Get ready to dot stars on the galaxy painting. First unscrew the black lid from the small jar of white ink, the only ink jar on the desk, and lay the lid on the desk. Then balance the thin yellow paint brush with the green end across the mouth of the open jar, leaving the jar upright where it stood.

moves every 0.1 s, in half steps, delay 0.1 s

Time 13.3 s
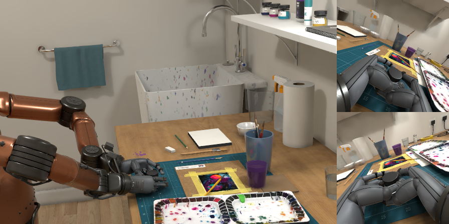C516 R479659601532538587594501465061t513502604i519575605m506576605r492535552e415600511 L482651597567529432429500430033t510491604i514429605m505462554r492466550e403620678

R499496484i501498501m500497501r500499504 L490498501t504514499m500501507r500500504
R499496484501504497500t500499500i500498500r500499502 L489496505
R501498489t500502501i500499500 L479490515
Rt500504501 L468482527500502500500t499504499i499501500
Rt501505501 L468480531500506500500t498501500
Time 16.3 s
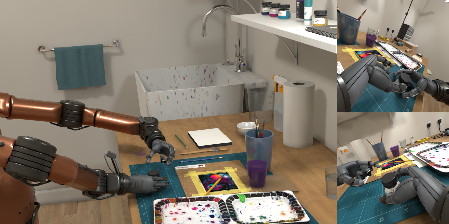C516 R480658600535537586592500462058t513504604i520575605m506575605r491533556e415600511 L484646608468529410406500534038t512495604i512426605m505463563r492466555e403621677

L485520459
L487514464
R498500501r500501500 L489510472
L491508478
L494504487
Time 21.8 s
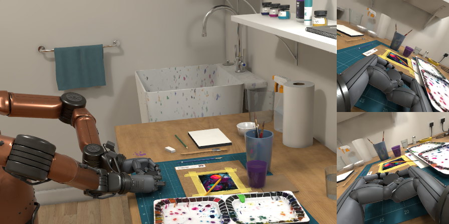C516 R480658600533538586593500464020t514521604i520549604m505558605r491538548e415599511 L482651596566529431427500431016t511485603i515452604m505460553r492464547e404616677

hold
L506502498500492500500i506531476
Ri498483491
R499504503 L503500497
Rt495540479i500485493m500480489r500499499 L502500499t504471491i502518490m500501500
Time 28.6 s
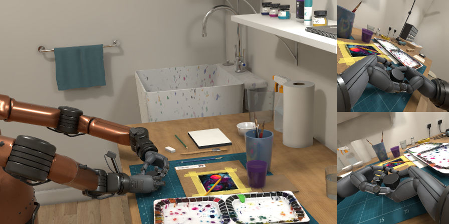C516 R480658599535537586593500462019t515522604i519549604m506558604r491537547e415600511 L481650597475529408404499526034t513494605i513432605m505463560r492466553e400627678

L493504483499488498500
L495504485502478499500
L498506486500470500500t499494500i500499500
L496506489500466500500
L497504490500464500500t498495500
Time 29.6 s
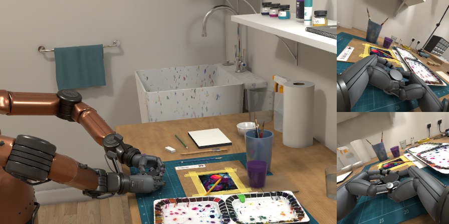C516 R480658599536538586592500462019t516522604i519549604m506558604r491537547e415599511 L482650595523529407403500476021t513485604i514442604m505461560r492466553e399615687

Ri498485493m498476486 L501506496501464502500t507449471i505537476m500500498r500500498
L501504497500464500500i505535478m500500498r500500498
L502504499500462500500t508448470m500500499r500500498
L504504499501460502500t507450472r500500498
L506504500501460502500i506536476m500502500r500500498
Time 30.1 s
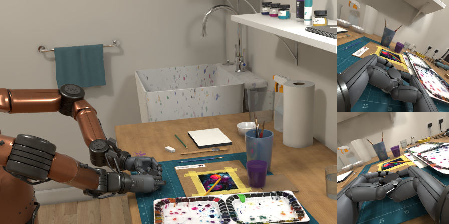C516 R480658599534538586593500463019t516522604i519550604m506558604r491537547e415599511 L482650595548528417413500450017t513482604i515446604m505458556r492466551e403609682

L504504501500464500500
L504502501500468500500t508452472i506534477m500502500r500499498
L506502500500476500500
hold
Li506532478r500499498
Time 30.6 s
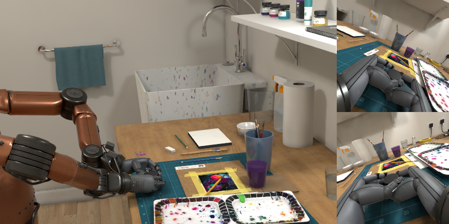C516 R480657599534538586593500464020t515521604i519550604m507557605r491538548e415599511 L482651596567529432428500430018t513484604i515449604m505457556r492465548e406611675

hold
hold
Rt497525491i500492497m499487494r500499500
Rt499500500i500499500m500499500r500500501
Rt500498500i500502500m500502500
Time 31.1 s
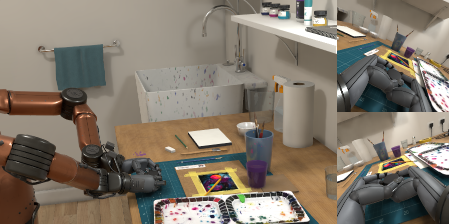C516 R480658599533538586593500464021t515521604i519550604m507558605r491538548e415599511 L482650596567529432429500430018t513484604i514449604m505458556r492463547e406611674

Rt500496500i499504500m500504500
Rt499491500i500512500m499510499r500498501
Rt498486500i500519500m499516499r500498503 L501502497
Rt497486500i500520499m498514499r501496505
Rt498495500i500509500m499504500
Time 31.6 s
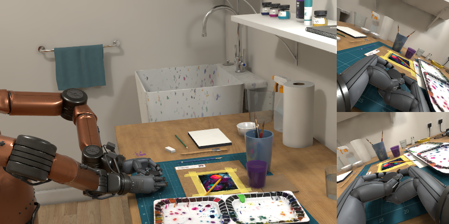C516 R480658599535538586593500462047t514509604i519567605m506571605r491536551e415599511 L483651596569529434431501428017t515483604i514448604m505458555r492463546e407611674

Rt499500500i500501500m499497500r501499504
Rm500496501r500499505
Rt500502500r500499505 L499502496498508501500
Rr500499506 L499502496498522501500
L497502497498534501500
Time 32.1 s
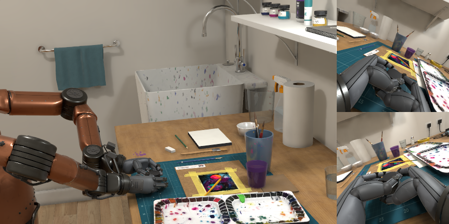C516 R480658599535538586592500462051t512507604i519571605m505571605r492533555e415599511 L483651596566529431428501431017t515483604i514448604m505458555r492463546e407611674

L497500497499538503500
Rr500500504 L497500497499540503500
Rr500500503 L494500495498540501500
L494500495498540501500
Rr500501501 L494500495499540503500
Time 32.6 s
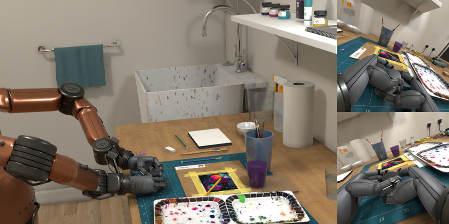C516 R480658600535538586592500462051t512508604i519571605m505571606r492532558e415600511 L483650596540529413409501459017t514483604i514448604m505458555r492463546e403608683

L494500494499540503500
Rr500501501 L494500494499540503500
L494500495498540501500
Rr500501501 L496500495498540501500
L497500497498540501500
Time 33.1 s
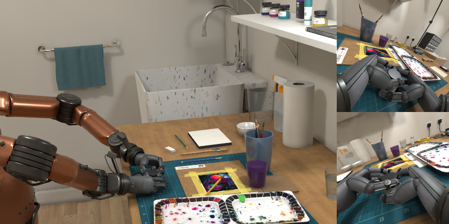C516 R480658600535538586592500462051t512508604i519571605m505571606r492533557e415600511 L481651596506529405400501493017t515483604i514448604m505458555r492463546e397618687

L497500497501540502500m500502500
Rr499500501 L497500497501538502500
L497500497498538501500
Rr499500500 L497500497498530501500
L497500499498516501500
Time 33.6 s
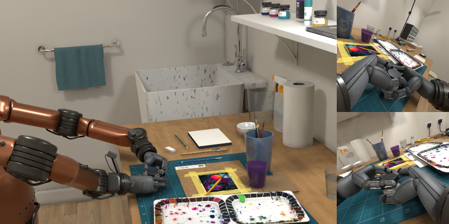C516 R480658600535538586592500462051t512508604i519571605m505571606r491534556e415600511 L480651596473529408404500528016t518482604i514448604m505459555r492463546e399630678

hold
Rt500501501 L497498499500500500500
Rr501500500
hold
Rt500499500i501495500m500495500 Lt501452472
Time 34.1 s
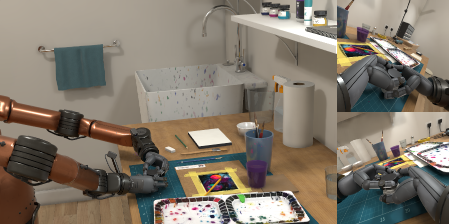C516 R480658600535538586592500462051t513507605i519571605m505571606r491534556e415600511 L480651596470529409405500532016t519482604i513448604m505459555r492463546e400630676

hold
Ri500495500m500495500
Ri500495500m500494500 Lt500454475i506531480
Ri500495500m500494500 Lt498460481i505526486m500502500
Ri500495500m500494500 Lt497463485i504522489
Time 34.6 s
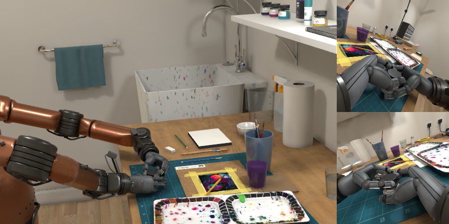C516 R480658600535538586592500462047t513506605i520566605m505565606r492534555e415600511 L480651595470529409405500532016t518482604i514448604m505459554r492463546e400630676

Ri500495500m500494500 Lt497463484
Ri500495500m500494500 Lt497462484
Ri500495500m500494500 L500500500
Ri500495500m500494500
Ri500495500m500494500
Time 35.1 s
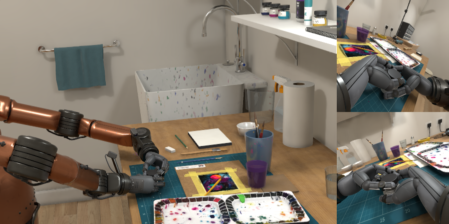C516 R480658600535538586592500462038t513506605i520559605m505556606r492534556e416600511 L480651595470529409405500532017t516483604i513448604m505459554r492464546e400630676

Ri500494500m500499499 Lt500457479i505527485
Ri500493500 Lt501454475i506530481
Ri500493499 Lt502451471i506534477
Ri499491499
Ri499491499 Lt502452472
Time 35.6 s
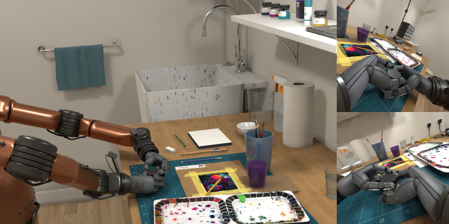C516 R480658600536538586592500462036t513506605i521555606m506555605r492534556e416600511 L480651596470529409405500531016t516483604i514448604m505459554r492464546e400630676

Ri499491499 Li505533478
Ri499489499
Rt500502500
Rt501523497i497485494m499490496r500500499
Rt503542488i495476488m499482491r500500497
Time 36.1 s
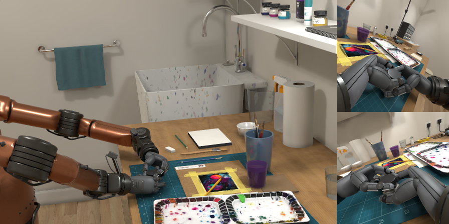C516 R480658599536538585592500461035t513506605i521551608m506555605r492534556e415600511 L479651596470529409405500531016t515483604i515449604m505459554r492464545e400630676

Rt506554476i494471482m499476486
Rt505549478i495474485r500500498 L501500496
R495498504t505549476i493471484m498474485r500500498 L498500494
R495500504r500500498 L497502490
R493500504 L496502487m501502500
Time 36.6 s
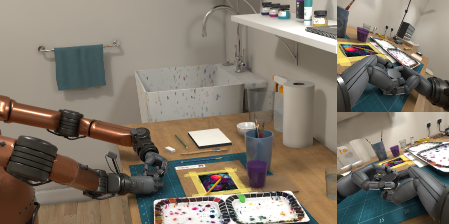C516 R480659600536538585592500461024t514513604i520547606m505552605r492534551e416600511 L479651595470529409405500531015t515482604i515448604m505460553r492464546e400630676

R494500506t504548476m499474484r500500498 L495502485
Ri493473485 L495502485
L495502485498498501500
Rr500501498 L495502485498490501500
L498502486498480501500
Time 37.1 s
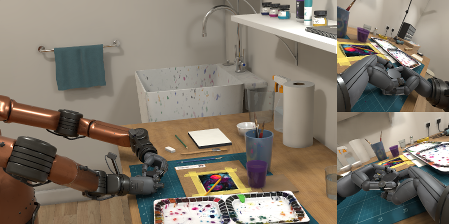C516 R480659599536538585592501461023t514513603i520546606m505552605r492534549e415600511 L479651594473530408404500528015t515482604i515449604m505460553r492464546e400630677

L498502488499472503500
L498502488499468503500
L501502489499464503500i505530479m500502500
L501502491498464501500
Rt506548477i493476487r500500499 L502502493498462501500i505528480
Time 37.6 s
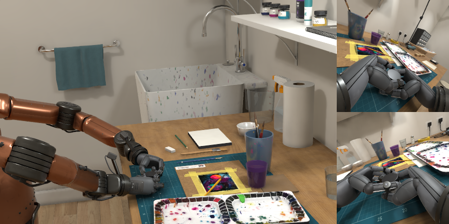C516 R480659599534538586593501463022t512513603i520545605m505551605r492536547e415600510 L480651593498530405400500502016t512484604i515452603m505460553r491463547e397625685

L505504494498464501500i504528481
Ri494478488 L505504494498468501500
L505504496498476501500i504526483
hold
hold
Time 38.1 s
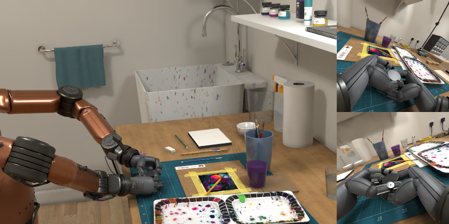C516 R480659599533538587593500464021t511513603i520543605m505550605r491537547e415600510 L481650594519529406402500480017t511486603i515453603m505460552r492463547e400611686

hold
L506504494500484500500
Ri494479489m498476483 L506504494500476500500
L507504496499470498500t508448472i504525483
L510504497499464498500
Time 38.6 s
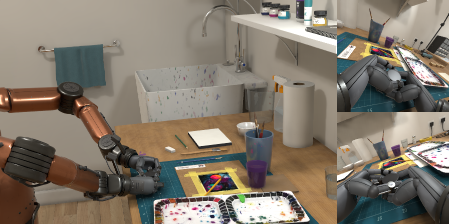C516 R480659599533538587594500465021t511513603i520544605m506550605r491537547e415600510 L481650594526530408404499472016t511486603i515453603m505460552r492463547e401608685

L510504497499460498500
L508504498499460498500
Ri493476487m498475481 L506504498502464499500
L505504496502466499500
L508504498500466500500
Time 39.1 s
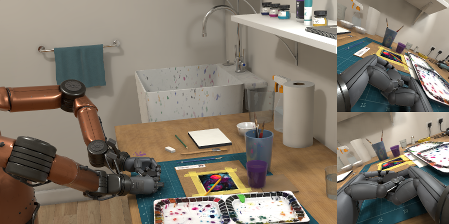C516 R480659599535538586593500462021t513514603i521545606m505550605r492537547e415600511 L482650595553530421417500444016t513485603i514452603m505461552r492463546e405604678

L508504498500466500500t508449472
L508506498499470498500
L508506498499478498500
L507504496497488499500t506450473i506530477
L510504497497494499500
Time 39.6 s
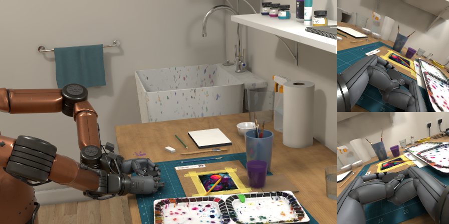C516 R480659599535538586592500462021t514514603i521545606m505550605r492537547e415600511 L483650595570530436432501426016t514484604i514452603m506461551r492463546e409607671

hold
hold
R495500504t502538486i495481491m499479486 L502502499t503459483i504525484m500501501
R498500501500500500500t500514498i498493498m500492497 L495500504500500500500t501485497i502509496m500500501
Rt500499500i500501500m500501500r500500501 L495500506t500501500i500499500
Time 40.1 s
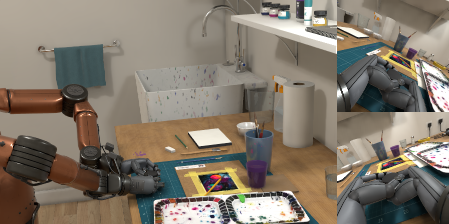C516 R480659599535538586593500462021t514514603i520546606m505550605r492537546e415600511 L482650596571530436433500426016t514485604i515451603m505461551r492463546e409607670

R499500498t500498500i501503500m500503500r500500501 L495498506t500504500i499498500
Rt501497499i500504499m499505499 L497498505t500505499i499496500
Rt501488500i500524499m499520499r500498504 L497498503t499513499i499481501m500502503r500501504
R498498494t500484500i500527499m499525498r500499504 L495500504t498512500i498476501m500502507r500503505
R495496491t499486500i499520499m500518499r500498506 L494500502i499483501m500501506r500502506
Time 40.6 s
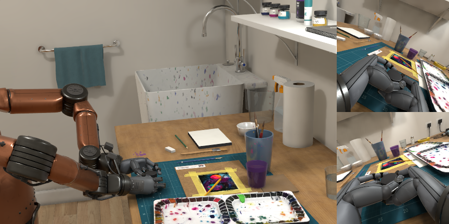C516 R480659599535538586592500462044t514504603i521559606m505563605r492536549e415600511 L482650597571530437434501425028t515491603i514439605m506462553r492464548e408607671

R495494489t499491500m501506500r500497506 L492500502t496507500m500501507r500501505
R495494489502500499500t499497500i499501500m501498501r500499506 L493498504t496505500m500501505r500500504
Rt500500501r500500503 L493492504504506501500t497502500
Rt500504501 L495486504511510503500t499499500
Rt500506501r500500499 L497484505520516504500t501496500
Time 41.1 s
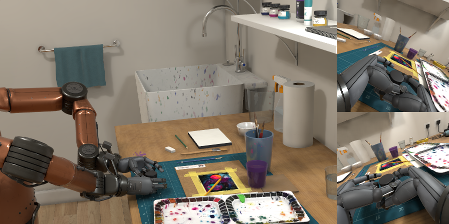C516 R479658597536537586592500462067t512493604i520573605m505573605r492534556e414599509 L480650598569532435431502427041t511499604i513427605m506464562r492466555e408606673

R499500498t500508501 L499486503526522504500t501495500
Rt500509500 L499490503529524506500
Rt500508500 L499490503526522504500
L499494503516514503500e494474508
hold
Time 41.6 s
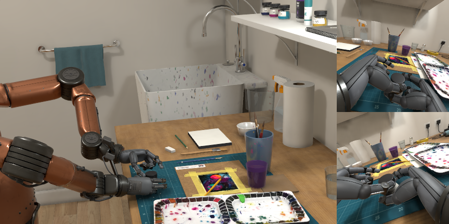C516 R479658597536537586592500462057t512504604i520573605m505573605r492534555e414599509 L479647598557548433420513442037t512495604i513427605m505464562r492466555e407593676

hold
hold
Rt500505500i500494500m500495500 L500496500511510503500
L501492502525520505500
Rt500505500m500495500 L503490501529524506500
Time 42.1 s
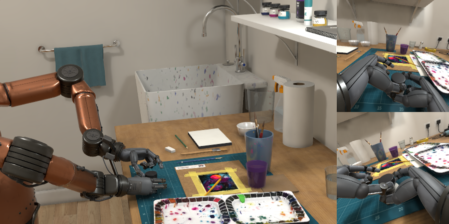C516 R479658597536537586592500462050t513508604i520570605m505571605r492534555e414599509 L479647599551555433416516449036t512494604i513427605m505464562r492466555e406590676

Rt500505500i500495500m500495500 L501492502529524506500
Ri500495500m500495500 L501490502529524506500
Rt500504500i500495500m500495500 L502490499529526506500
Rt500504500i500495500m500495500 L502490499527524506500
Rt500499500i500495500m500499500 L503492501527524506500
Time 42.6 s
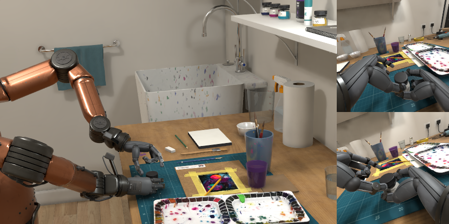C516 R479658597536537586592500462038t513512605i520563605m505564606r492534555e414599509 L479645599533574441406522475036t512494604i513427605m505464562r492466555e404576673

Ri500495500 L502492499529524506500
Ri500495500 L502492499529524506500
Rt500507500i500499500m500496499 L502492499529524506500
Rt501514498i499498499m500494498r500500498 L502492499529524506500
Rt501512499m500495499 L503490497530524508500
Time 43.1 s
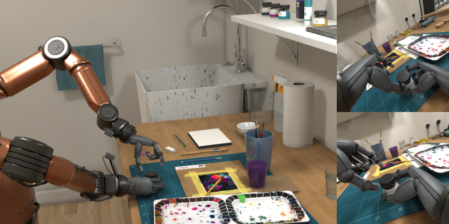C516 R479658597536537586592500462036t512512605i520559606m505562605r492534555e414599509 L479644599518589457402521503036t512494604i513427605m505464562r492466555e403563663

Rt501511498i499497499r500500497 L503490497530522508500
Rt500511498i500495499m500494498 L503492497529522506500
Rt500512498i500494499m500492498r500500498 L504492499529524506500
Rr500500498 L506492498527524506500
Rt500512498r500500498 L505492496529524506500
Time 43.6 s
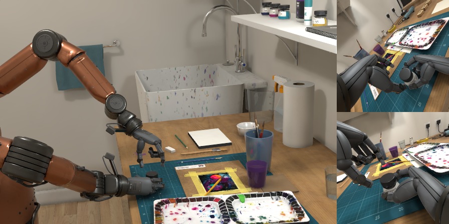C516 R479658597536537586592500462034t513514604i520559605m506562605r492534552e414599509 L480642599505598480405511529036t512494604i513427605m505464562r492466555e400553645

Rt501513498r500500498 L505492494529524506500
Rr500500498 L505492494526522504500
Rr500501498 L503496497518514503500
Rt501514498i499494499m499492498r500501498 L500498500
hold
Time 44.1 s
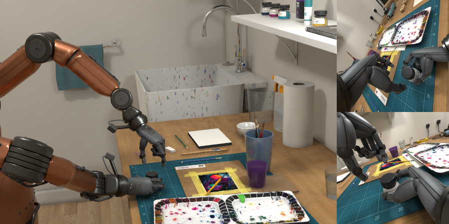C516 R479658597536537586592500462034t513514604i520559605m506562605r492534549e414599509 L481640598500600500412500547036t512494604i513427605m505464562r492466555e399552630

Rr500501499
Rt500515498m500491498r500501499 L499500498
Rt500515497 L495508489
Ri499494498r500501499 L492518480
L492524480
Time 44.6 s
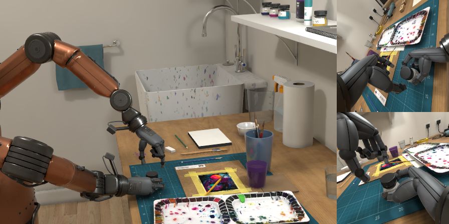C516 R479658597536537586592500462033t513515605i520558605m505562605r492536547e414599509 L480642597500600500411500547036t512494604i513427605m505464562r492466555e399552630

Rt501516497 L493526485
L496526493
L499522498
L500512500
hold
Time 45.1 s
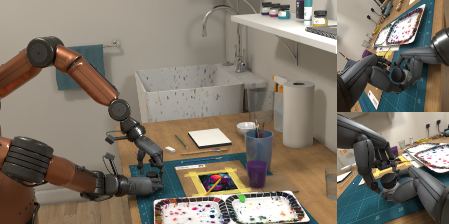C516 R479658597536537586592500462033t513515604i520558605m505562605r492536547e414599509 L479648594500600500411500546036t512494604i513427605m505464562r492466555e400555628

hold
Lt501495500i500501500
hold
Lt500495500
Lt500495500
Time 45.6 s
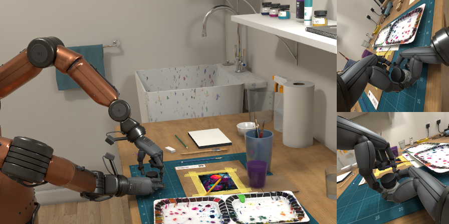C516 R479658597536537586592500462033t513515604i520558605m505562605r492536547e414599509 L479648594500600500411500546033t513491604i513427605m505464562r492466555e401556628

hold
Lt500497500
Lt500497500
Lt500497500
Lt500497500
Lt500497500
hold
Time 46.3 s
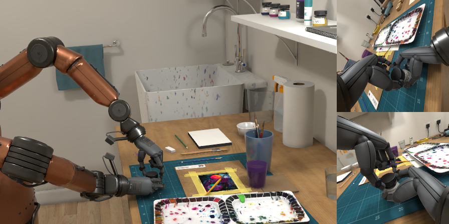C516 R479658597536537586592500462033t513515604i520558605m505562605r492536547e414599509 L479648594500600500411500546027t513485604i513427605m505464562r492466555e401556628

Lt500501500i500504500
Lt500494499i500511500m500500499r500500499
Rt499516497m500491497 Lt501485497i501519499m500500497r500500497
Lt500489498i501513499
Lt501487498i502512499m500500497
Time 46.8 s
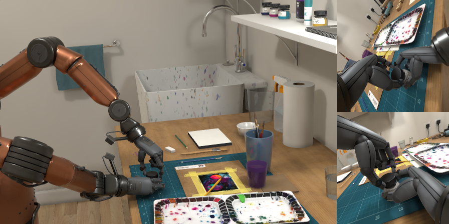C516 R479658597536537586592500462032t514515604i520558605m505562605r492536547e414599509 L479648594500600500411500546021t513482604i512433605m506464561r492466554e401555628

L500500500500496500500t501486497i502512498m500500497r500500498
L500500500500480500500t501485497i502513498r500500498
L500500500500458500500t501483496i501515497m500500497r500500498
L500502500501436502500t501482495i501516496r500499498
L501500502502422499500t503480495i501517496
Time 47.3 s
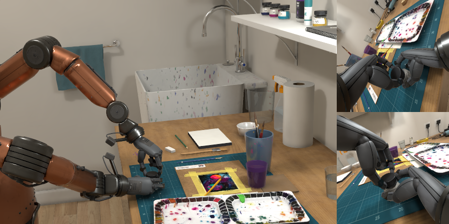C516 R479658597535537586592500462032t513515604i520558605m506562605r492536547e414599509 L479649594500600500405500532018t512480604i514437605m506464557r492466551e398555620

L503496501501426497500t503479494m500499498r500499498
L503494501501442497500t504478494i502518496
L503494501501468497500t504477493i502519495r500499498
hold
hold
